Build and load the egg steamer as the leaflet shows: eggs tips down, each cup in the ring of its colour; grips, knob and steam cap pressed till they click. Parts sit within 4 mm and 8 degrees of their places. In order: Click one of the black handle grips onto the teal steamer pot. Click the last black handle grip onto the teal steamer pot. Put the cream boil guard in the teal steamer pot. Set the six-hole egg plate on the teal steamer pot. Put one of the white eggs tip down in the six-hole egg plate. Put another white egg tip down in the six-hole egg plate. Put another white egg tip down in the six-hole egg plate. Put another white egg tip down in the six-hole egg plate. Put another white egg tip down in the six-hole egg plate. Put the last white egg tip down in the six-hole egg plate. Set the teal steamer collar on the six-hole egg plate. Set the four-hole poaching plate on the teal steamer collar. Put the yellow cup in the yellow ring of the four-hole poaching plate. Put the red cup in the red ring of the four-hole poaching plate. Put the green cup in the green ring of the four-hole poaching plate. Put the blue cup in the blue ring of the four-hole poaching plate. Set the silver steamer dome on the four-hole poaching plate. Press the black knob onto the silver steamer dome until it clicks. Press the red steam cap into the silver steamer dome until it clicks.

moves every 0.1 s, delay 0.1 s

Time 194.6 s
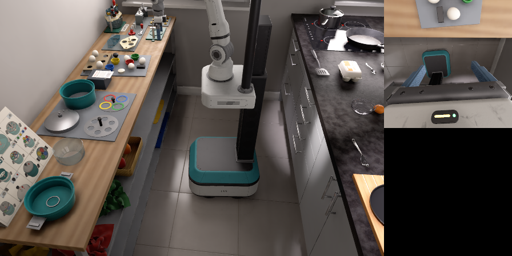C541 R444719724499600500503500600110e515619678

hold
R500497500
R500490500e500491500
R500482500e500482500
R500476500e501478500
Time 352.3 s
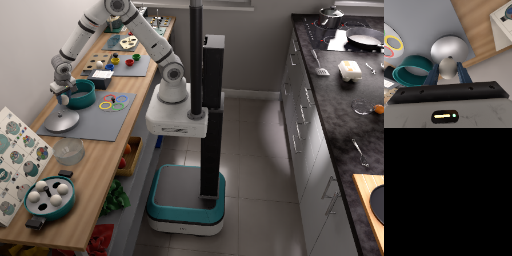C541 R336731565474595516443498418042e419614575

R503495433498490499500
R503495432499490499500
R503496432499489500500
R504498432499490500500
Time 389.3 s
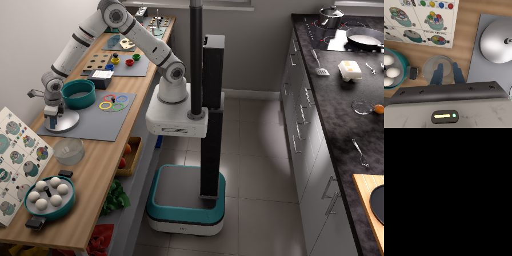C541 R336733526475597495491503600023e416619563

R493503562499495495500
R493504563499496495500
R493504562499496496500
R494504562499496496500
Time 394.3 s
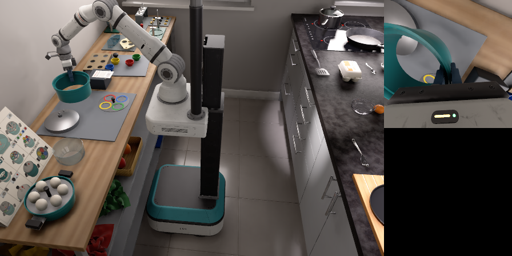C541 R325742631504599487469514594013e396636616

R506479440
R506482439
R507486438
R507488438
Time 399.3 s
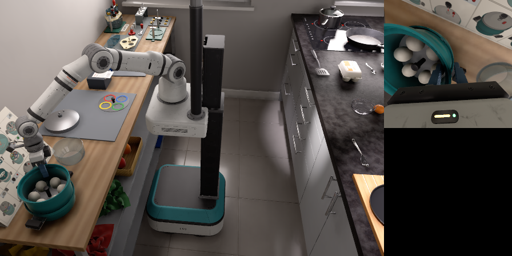C541 R341751469506599485467516593029e401654532

R504462528501500500500
R511477547
R516492560501500500500
R517499563502500500500
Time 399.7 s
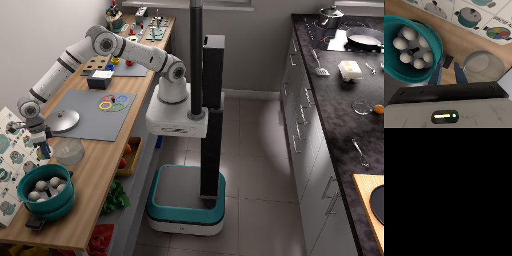C541 R344738489505599486467515593029e407635545

R517503563
R517505563502500501500
R517506563503501501500
R518506562
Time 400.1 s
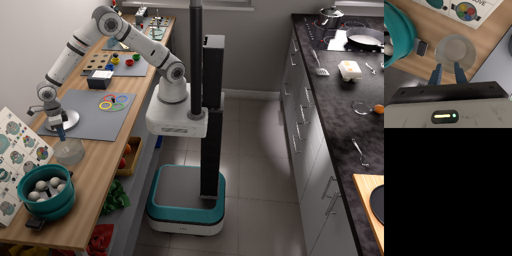C541 R351740513504599488467512594029e411626555

R517507562502500500500
R517508562503500500500
R517508562503500501500
R517509562
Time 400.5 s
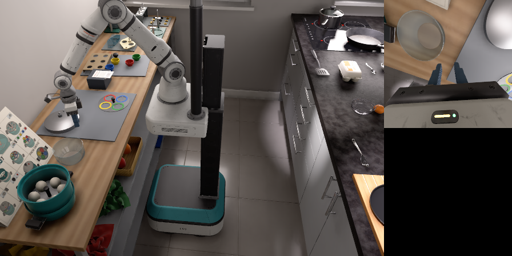C541 R359744543503600492468509594029e416617570

R517509562502500500500
R516510562503500500500
R516510561503501501500
R517510561503501501500
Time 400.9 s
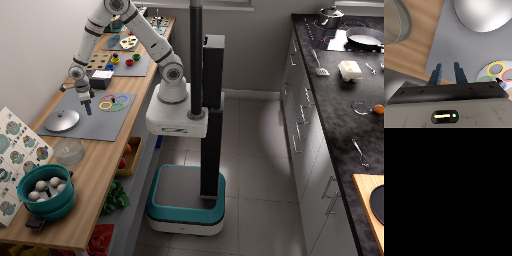C541 R365748567502600494468506595029e418614579

R516510562
R515511562502500500500
R515512562503500500500
R516513561
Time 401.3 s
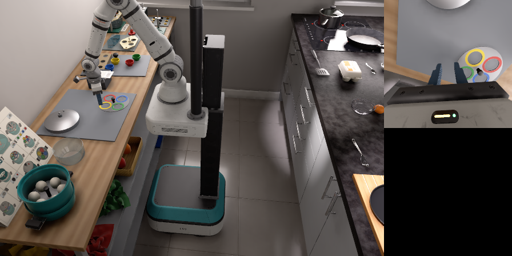C541 R372752594501600497469503595029e419613592

R515513557502500501500
R513514552
R509515539
R505515524
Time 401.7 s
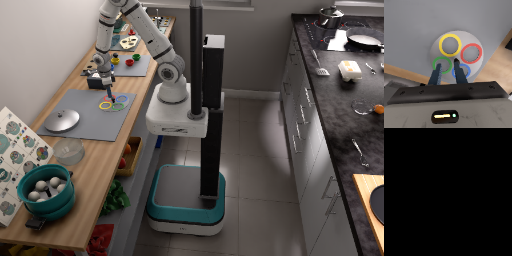C541 R379758618500600498469501595029e418615605

R502512512
R500506504
R500501501501500500500
hold
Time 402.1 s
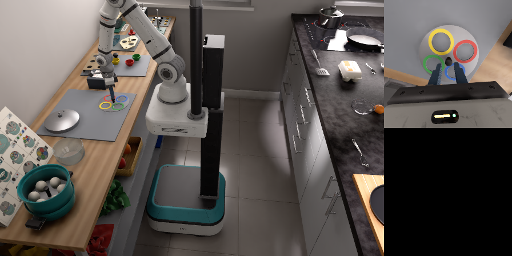C541 R380762623500600499469501595029e415618610

hold
R499510501
R498520501
R498523501
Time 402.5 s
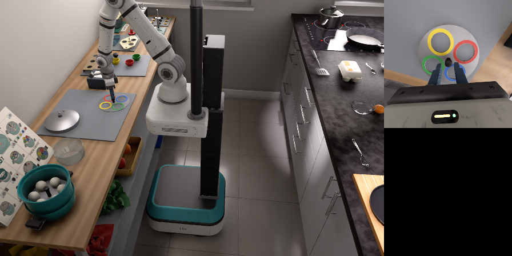C541 R379767623500600500469500595029e411621611

R500520500
R501511500
hold
R500500500
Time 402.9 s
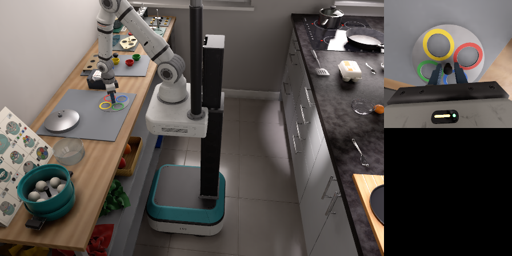C541 R379772623500600500469500595029e407625613

hold
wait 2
R500499500500500500471
hold
R500500500
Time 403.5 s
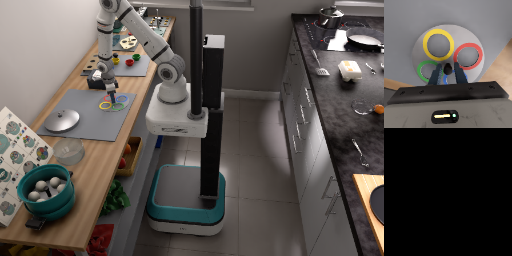C541 R379772623500600500469500595027e407625613

hold
hold
hold
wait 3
R499492496
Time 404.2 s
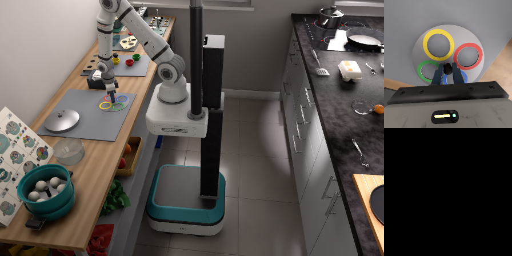C541 R379772623500600500469500595019e407625613

R498483488500499501500
R494478471500496500500
R491478454500493499500
R488479443500492498500
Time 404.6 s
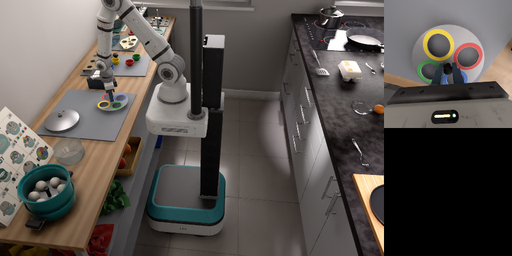C541 R378766617500600500466500594019e410621607

R488480440500492498500
R487480439500493498500
R487481438499494498500
R487481438500496498500
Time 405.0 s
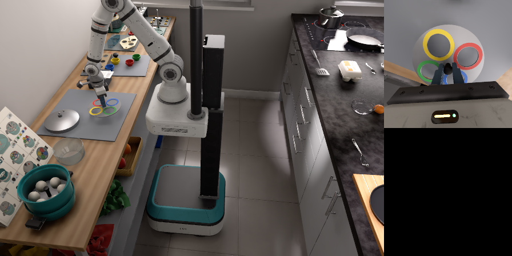C541 R373757591503600501456500590019e414616590

R487481438500497498500
R486481438500498499500
R486482438501499499500
R486482438501501499500
